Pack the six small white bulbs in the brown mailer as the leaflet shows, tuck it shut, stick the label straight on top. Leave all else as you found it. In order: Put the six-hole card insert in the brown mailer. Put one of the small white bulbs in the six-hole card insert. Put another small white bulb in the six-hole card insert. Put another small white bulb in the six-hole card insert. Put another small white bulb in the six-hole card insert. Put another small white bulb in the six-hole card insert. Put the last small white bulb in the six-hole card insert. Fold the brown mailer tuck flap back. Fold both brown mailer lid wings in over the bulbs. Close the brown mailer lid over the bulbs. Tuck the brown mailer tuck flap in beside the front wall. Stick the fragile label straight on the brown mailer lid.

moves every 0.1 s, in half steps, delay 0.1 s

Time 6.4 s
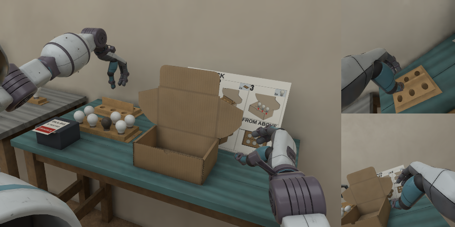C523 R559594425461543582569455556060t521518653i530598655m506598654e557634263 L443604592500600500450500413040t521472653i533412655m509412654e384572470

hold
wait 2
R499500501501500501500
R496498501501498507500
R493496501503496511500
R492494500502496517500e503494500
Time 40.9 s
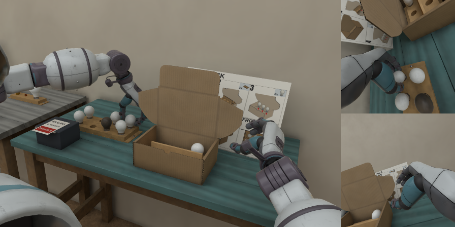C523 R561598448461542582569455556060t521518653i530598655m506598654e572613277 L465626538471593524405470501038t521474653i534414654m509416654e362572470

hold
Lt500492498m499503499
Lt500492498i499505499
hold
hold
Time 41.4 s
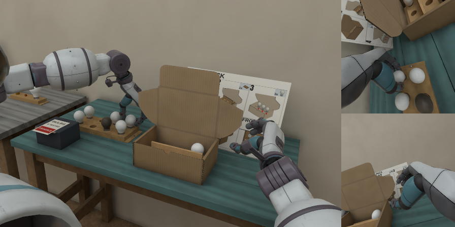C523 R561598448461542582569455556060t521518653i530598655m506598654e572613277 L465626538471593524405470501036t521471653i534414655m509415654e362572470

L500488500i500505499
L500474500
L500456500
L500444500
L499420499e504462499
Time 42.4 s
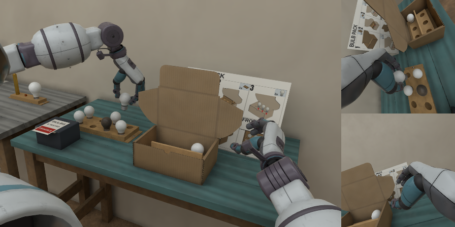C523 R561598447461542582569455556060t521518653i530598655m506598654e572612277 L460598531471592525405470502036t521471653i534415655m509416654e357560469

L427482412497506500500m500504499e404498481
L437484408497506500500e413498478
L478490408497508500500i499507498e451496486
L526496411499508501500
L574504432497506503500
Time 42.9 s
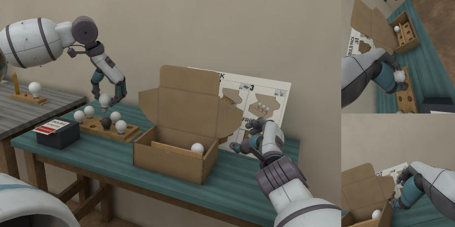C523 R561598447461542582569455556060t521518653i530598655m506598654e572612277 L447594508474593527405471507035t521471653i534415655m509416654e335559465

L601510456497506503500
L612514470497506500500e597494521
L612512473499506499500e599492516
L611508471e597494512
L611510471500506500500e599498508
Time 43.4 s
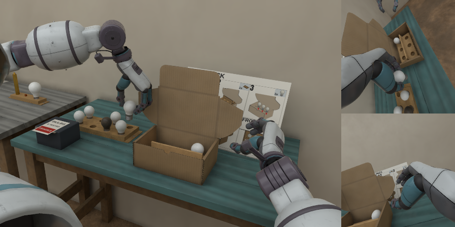C523 R561598448461542582569455556060t521518653i530598655m506598654e572613277 L473596497474593527406470512035t521471653i534415654m509416654e354558469

L612512473501506499500e598498504
L608512474501506499500e596496499
L587510478
L563504484501504499500
L531502492
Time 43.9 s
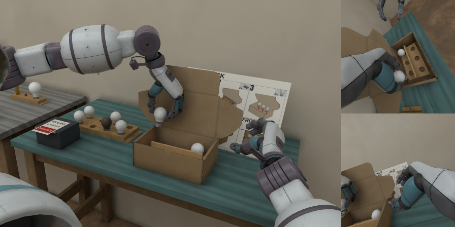C523 R561598448461542582569455556060t521518653i530598655m506598654e572613277 L499598491474593528406469516035t521471653i534415654m509416654e379557470

hold
L499500501
L499500501
L500504500
L500526503
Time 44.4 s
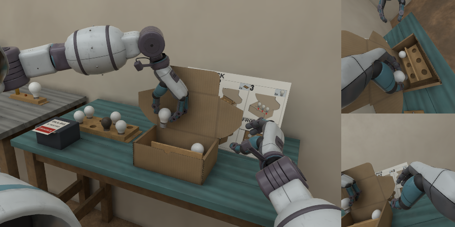C523 R561598448461542582569455556060t521518653i530598655m506598654e572613277 L502599491475593529406470517035t521471653i534415654m509416654e382557469

L498552507
L497576506e493536504
L498582504e489536503
L500572500e494532503
L501556499e496526501
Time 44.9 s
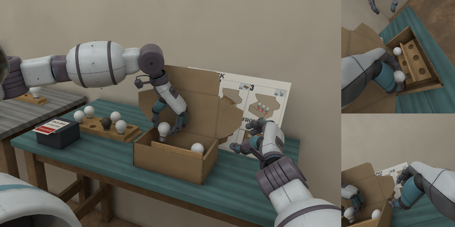C523 R561598448461542582569455556060t521518653i530598655m506598654e572613277 L501614492475593528406470517035t521471653i534415654m509416654e381564470

L500542497
L500530500
L500526500
L500524500
L500516500
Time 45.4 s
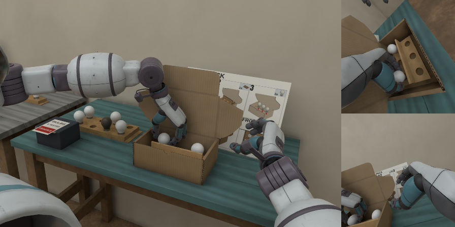C523 R561598448461542582569455556060t521518653i530598655m506598654e572613277 L501624491475593529406470517035t521471653i534415654m509416654e380569470

hold
hold
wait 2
Lt500492499i500505499m500503499
Lt500497500i500502500m500501500
Lt500501500i500499500m500499500
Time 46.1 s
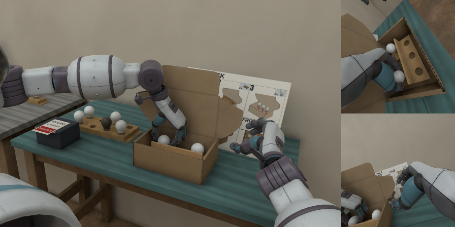C523 R561598448461542582569455556060t521518653i530598655m506598654e572613277 L501625491475593529406470517035t521471653i534415654m509416654e380571470

hold
Li500499500m500499500
Lt500501500i500499500m500499500
Lt500502500i500498500m500498500
hold
Lm500498500
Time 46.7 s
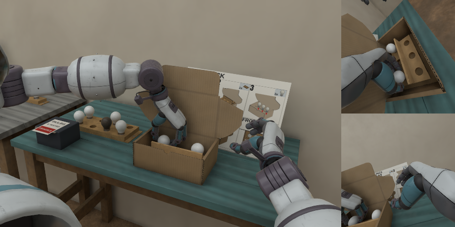C523 R561598448461542582569455556060t521518653i530598655m506598654e572613277 L501625491475593529406470517041t520474653i534412655m509413655e380571470

Lt501499500m500498500
L500496500i500499500
L501478499
L504454496
L506434492e510464499
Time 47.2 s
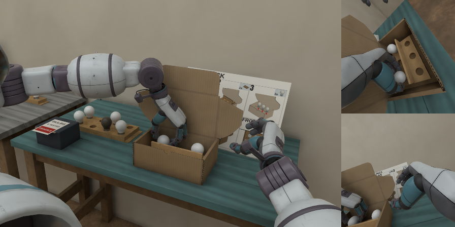C523 R561598448461542582569455556060t521518653i530598655m506598654e572613277 L502622491476593529406470517042t521473653i534411655m509411655e380570470

L503424492e503458497
L482418498499498496500e477462499
L453424509497494489500e445476503
L419452525496492482500e395500503
L393482536493492479500e370524500
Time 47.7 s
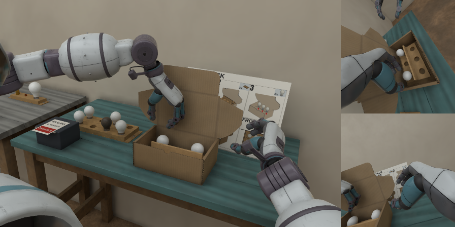C523 R562598447461542582569455556060t521518653i530598655m506598654e572613277 L497603491480594528404475515042t521473653i534411655m509411655e376561470

L382500541493490479500e356530491
L383504543493490479500e359532483
L386500540495490477500e365530474
L387504541495490477500e369532467
L402504560493490476500e389530465
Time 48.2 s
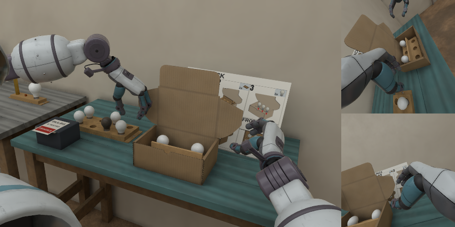C523 R561598448461542582569455556060t521518653i530598655m506598654e572613277 L468602501497597523400495507042t521473653i534411655m509411655e341568467

L423512579492490474500e424530473
L464524593493490476500
L498538593495492480500
L513548565497494489500
L509550533500496494500
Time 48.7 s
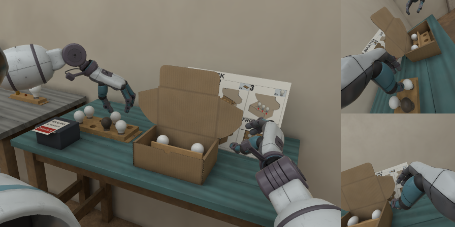C523 R561598448461542582569455556060t521518653i530598655m506598654e572613277 L457608521516597517401516499042t521473653i534411655m509411655e325577462

L503532509
L500510500501500499500
hold
hold
hold
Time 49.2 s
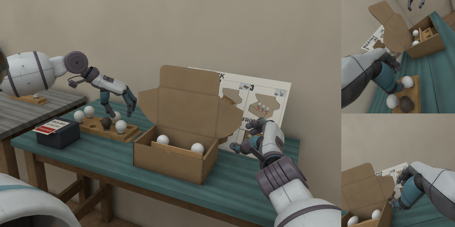C523 R561598448461542582569455556060t521518653i530598655m506598654e572613277 L457613523517597518402518498042t521473653i534411655m509411655e326580462

hold
L499516499t500503500i500498500m500497500
L500534497e494506497
L500546500t500502500
L501542501
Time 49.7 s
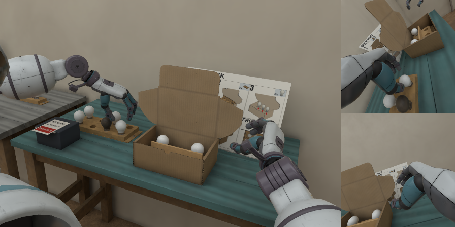C523 R561598448461542582569455556060t521518653i530598655m506598654e572613277 L457618523517597518402517498047t521475653i534409655m509408655e326581462

L500538500
L500532500
L500518500
hold
hold
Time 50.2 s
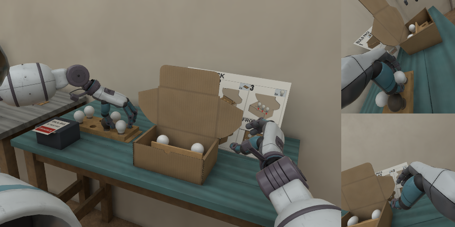C523 R561598448461542582569455556060t521518653i530598655m506598654e572613277 L457625523517597518402517498047t521476653i534409655m509408655e326584461

hold
Lt500496500i500504500m500504500
Lt500494500i500505500m500505500
Li500506500m500505500
Lt500495500i500506500m500505500
Lt500501500i500501500m500505500
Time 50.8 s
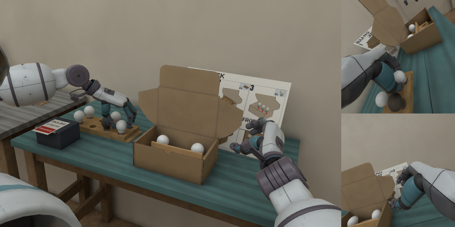C523 R561598448461542582569455556060t521518653i530598655m506598654e572613277 L457625523517597518402517498038t521471653i534413655m509413655e326584461

Lm500505500
Lt501496499i499504499m500501499
Lt501489498i499506499m500501499
Lt501488498i499506499m500501499
Lm500503499
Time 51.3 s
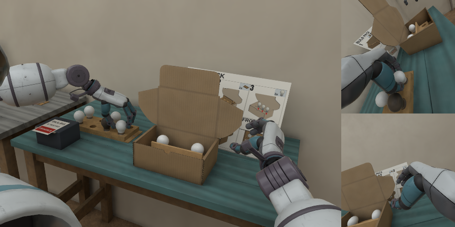C523 R561598448461542582569455556060t521518653i530598655m506598654e572613277 L457625523517597518402517498036t521471653i534414655m509416654e326584461

Lt501491499
hold
hold
L500488500
L500474500
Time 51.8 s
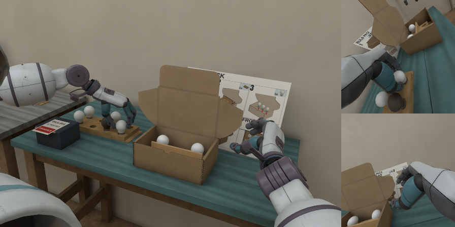C523 R561598448461542582569455556060t521518653i530598655m506598654e572613277 L457625523517597518402517498036t521471653i534414655m509415654e326584461

L500456500
L500440497e504476504
L500414497e506464506
L496398490e501456504
L490402463500502500500e486460497
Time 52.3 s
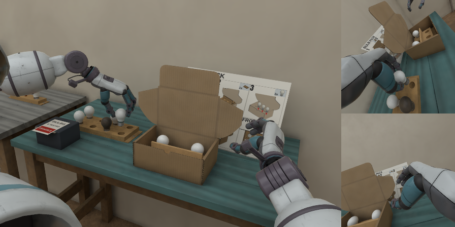C523 R561598448461542582569455556060t521518653i530598655m506598654e572613277 L457610523517597518402518498036t521471653i534414655m509415654e326580462

L482420435500504500500e471470489
L482442409500506500500e459478483
L494462398499506501500t501490498i499507499e466484485
L531478405499506501500t501489498m500504499e500488500
L567488417497508500500t501487497i499508498m500505498e538492516
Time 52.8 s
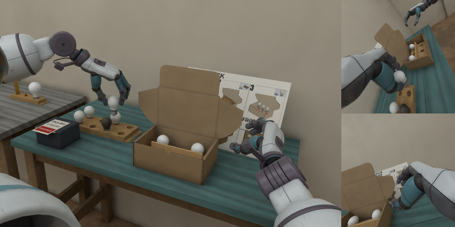C523 R561598448461542582569455556060t521518653i530598655m506598654e572613277 L455593503517597518402517502036t521471653i534414655m509415654e319572459

L596498433497508500500e566494528
L607500447500506500500e583494532
L610504459500506500500m500504499e594496532
L611504466500508500500t501489498e600498529
L614512474t501488498e601502525
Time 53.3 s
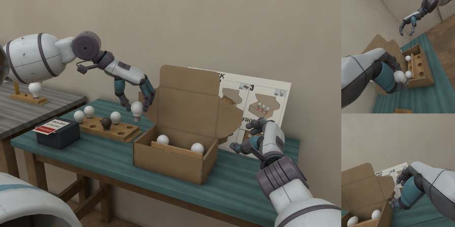C523 R561598448461542582569455556060t521518653i530598655m506598654e572613277 L480592488518597516402517508035t521470653i534414655m509416654e335570465

L615516481500506497500e606504521
L615520490500506497500e603506515
L609522498501506499500e604506511
L592518501501504499500e585506505
L565514502501504499500
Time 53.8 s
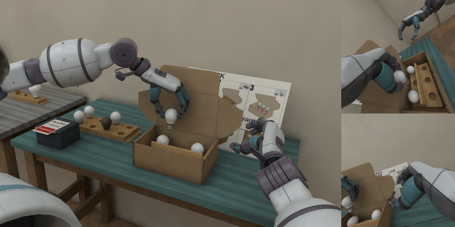C523 R561598448461542582569455556060t521518653i530598655m506598654e572613277 L509597485518597515402517513035t520470653i534414655m509416654e362571470

L532506502
L510504502
hold
hold
L497524500
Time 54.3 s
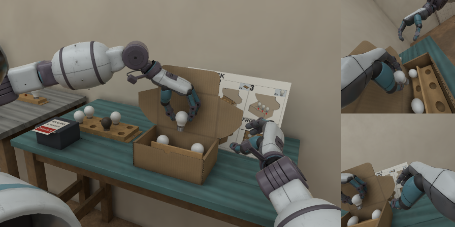C523 R561598448461542582569455556060t521518653i530598655m506598654e572612277 L515598485519597515403517514035t520471653i534414655m509416654e371572471

L497552500
L497578500e492532500
L500582500
L500572500
L501556499
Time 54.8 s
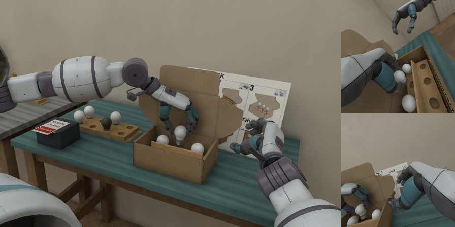C523 R561598448461542582569455556060t521518653i530598655m506598654e572613277 L515614485519597515403517514035t520471653i534414655m509416654e369578470

L500540500
L500530500
L500526500
L500522500
L500516500
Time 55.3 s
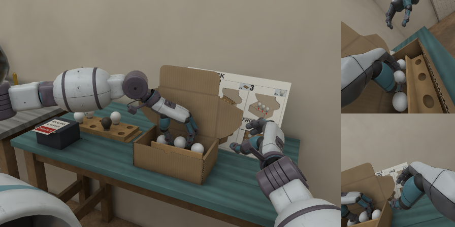C523 R561598448461542582569455556060t521518653i530598655m506598654e572613277 L515623485519597515403517514035t520470653i534414655m509416654e369584470

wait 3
Lt501494499i500504499m500502499
Lt500499500i500501500m500501500
Lt500501500i500499500m500499500
hold
Lt500501500i500499500m500499500
Li500499500m500498500
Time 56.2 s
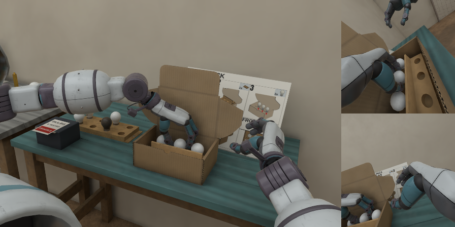C523 R561598448461542582569455556060t521518653i530598655m506598654e572613277 L515624485519597515403517514039t520473653i534413655m509414654e368585470

Lt500502500i500498500m500498500
hold
Lt500501500m500499500
Lt501499500
L500488500i499500500
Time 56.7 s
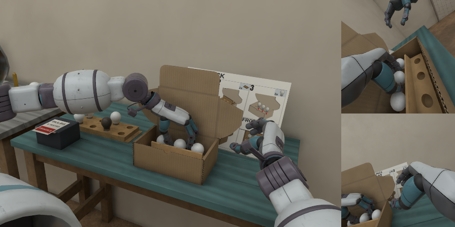C523 R561598448461542582569455556060t521518653i530598655m506598654e572613277 L515624485519597515403517514042t520474653i534411655m509412654e368585470

L499468499e500478503
L497444497i500501500e497468503
L494428494e497462503
L480420497e486462503
L459420506499500499500e462466501
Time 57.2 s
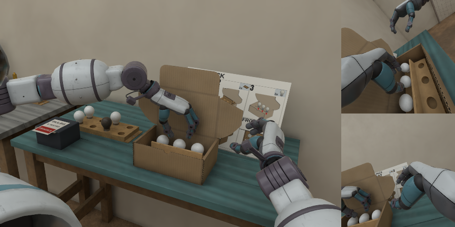C523 R561598448461542582569455556060t521518653i530598655m506598654e572612277 L514612484520597515403517514041t521473653i534412655m509412654e368580470

L430440520497500497500e436484497
L409470532497500494500e415500492
L396498539497500494500e403512488
L392506543497500494500e397518482
L393506541494500494500e401520478
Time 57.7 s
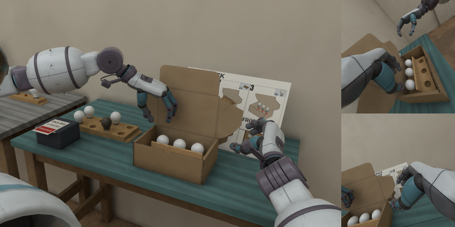C523 R561598448461542582569455556060t521518653i530598655m506598654e572612277 L494602491524596514403522514041t521473653i534412655m509412654e351576469

L393506541494500494500e406518474
L393504541497500494500e409514471
L392506543497500494500e416512470
L394508546496500496500e419512467
L398506550496500496500e431510469
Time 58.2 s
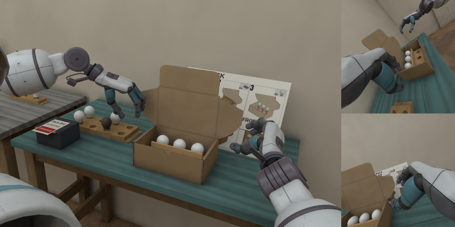C523 R561598448461542582569455556060t521518653i530598655m506598654e572613277 L466603501529595512405528513041t521473653i534412655m509412654e327580462

L401506556496500496500e443510472
L404504561497500494500e450508473
L408508566497500494500e459508478
L412506573497500494500e469504482
L415506576497500494500
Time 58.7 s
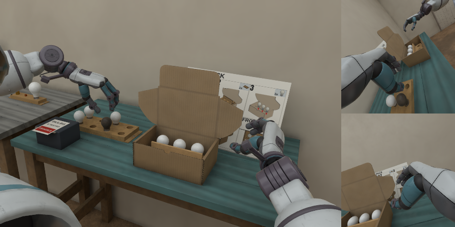C523 R561598448461542582569455556060t521518653i530598655m506598654e572612277 L442604516534593510406533512041t521473653i534412655m509412654e311583455

L416504574497500494500
L416506574496500496500
L415504576497500494500e500502500
L418512573497500494500e504504502
L421522570499500496500e508508503
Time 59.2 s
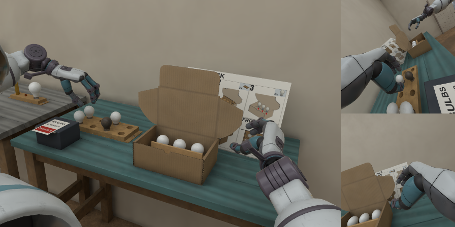C523 R561598448461542582569455556060t521518653i530598655m506598654e572613277 L420605536540591507409539512041t521473653i534412655m509412654e308585453

L441534554499500499500e513508507
L470544532
L491540511
hold
L500502500500498500500
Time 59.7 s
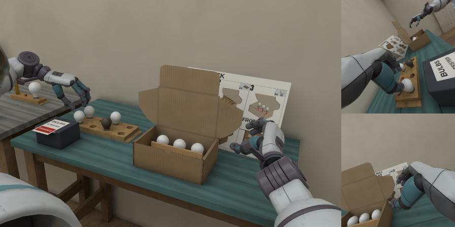C523 R561598448461542582569455556060t521518653i530598655m506598654e572613277 L409614545541591506409541512041t521473653i534412655m509412654e310588453

hold
L500500500500500500500
L500510500t500502500i500497500m500497500
L500526500t500503500m500496500
L499538499
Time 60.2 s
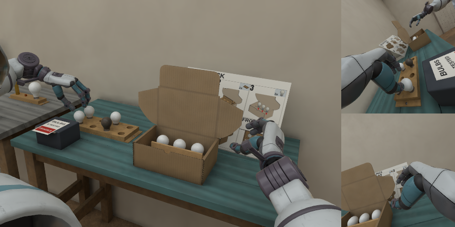C523 R561598448461542582569455556060t521518653i530598655m506598654e572613277 L409615545542591506409541511043t521474653i534410655m509410655e310588453

L499542499
L500540500
L500536500
L500524500
L499510501
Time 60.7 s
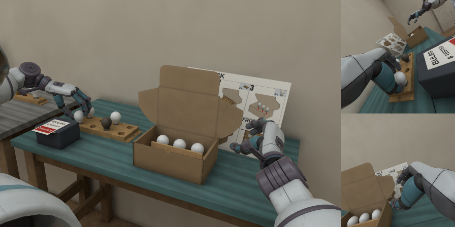C523 R561598448461542582569455556060t521518653i530598655m506598654e572613277 L409625545542591506409541511047t521476653i534409655m509408655e310592452

hold
L500500500
hold
Lt501495500i500505500m500504500
Lt501493500i500507500m500505500
Lm500505500
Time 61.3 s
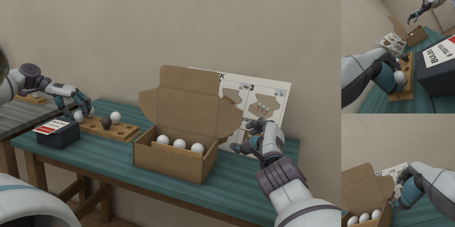C523 R561598448461542582569455556060t521518653i530598655m506598654e572613277 L409626545541591506409541511042t521473653i534412655m509410655e310593452

Lt500499500i500502500m500505500
Lm500505500
Li499501499m500505500
Lt500495499i499504499m500500499
Lt501489498i499506499m500501499
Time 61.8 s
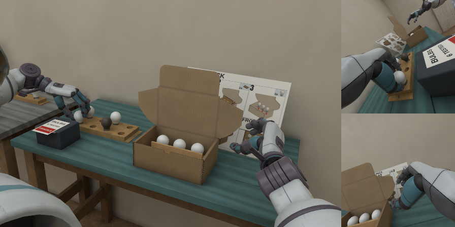C523 R561598448461542582569455556060t521518653i530598655m506598654e572613277 L409625545542591506409541511038t521473654i534414655m509416655e310593452

Lt501487498i499507499m500503499
Lt501488498m500504499
hold
hold
L500488500e499488501
L500474500
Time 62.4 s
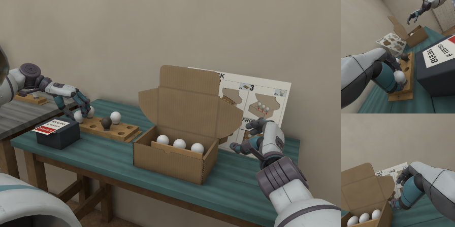C523 R561598448461542582569455556060t521518653i530598655m506598654e572613277 L409626545541591506409541511036t521471653i534414655m509415654e310593452

L500456500
L500442500
L500418497
L503402492e498462507
L518406466500504500500
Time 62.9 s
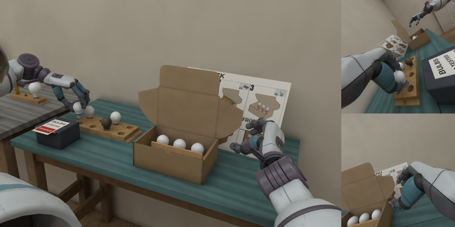C523 R561598448461542582569455556060t521518653i530598655m506598654e572612277 L409613545542591506409541511036t521471653i534414655m509415654e310588453

L534426437500506500500
L546456415500508500500
L550474405500508500500t501488497i499508498m500505498
L555486401499508499500t501487497e473494484
L555486401499508499500e473488484
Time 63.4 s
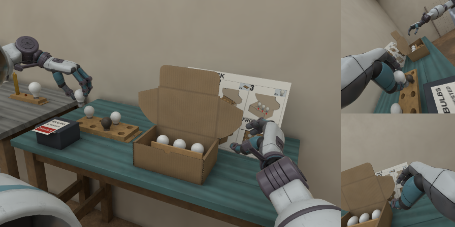C523 R561598448461542582569455556060t521518653i530598655m506598654e572613277 L418597529541591505410540516035t521471653i534414655m509416654e305583451

L559486402499510499500
L564488405499510499500
L574492413499510499500
L582496421499510499500e522500515
L594500433499510499500
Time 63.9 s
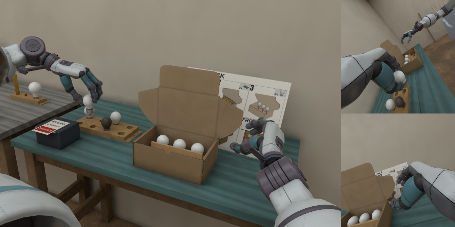C523 R561598448461542582569455556060t521518653i530598655m506598654e572613277 L434593504542591501411540522035t521471653i534415655m509416654e302582449

L600502443500508500500
L606506452500508500500
L607506456500508500500e575510539
L607508456499508499500e576506536
L607506456500508497500e580504534
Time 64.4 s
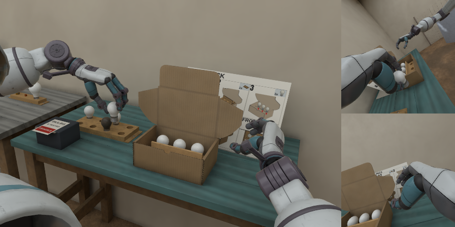C523 R561598448461542582569455556060t521518653i530598655m506598654e572613277 L460594489541591498413540529035t521471653i534415655m509416654e318584458

L607508456501508499500e587504533
L607506459501508499500e590506530
L607506459501508499500e591506526
L607508456499508499500e593508522
L607506456501508499500e596502519
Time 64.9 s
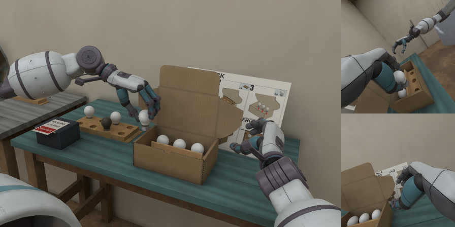C523 R561598448461542582569455556060t521518653i530598655m506598654e572613277 L487596478541591495416540535035t521471653i534415655m509416654e340585466

L607508456501508499500e597500515
L607506459501508499500e599500511
L603506460500508500500e597500506
L584506467500506500500e581502503
L560504476e555500500
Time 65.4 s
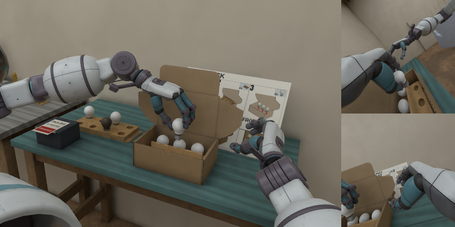C523 R561598448461542582569455556060t521518653i530598655m506598654e572613277 L515598467541591491419540542035t521471653i534415655m509416654e366585470

L530502488
hold
hold
hold
L499526501
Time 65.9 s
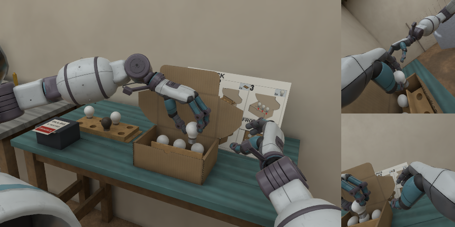C523 R561598448461542582569455556060t521518653i530598655m506598654e572612277 L523599463541591491419540543035t521471653i534415655m509416654e374585470

L499552501
L499578501e492540494
L500582500e492540494
L500574500e494538494
L500556500e497530494
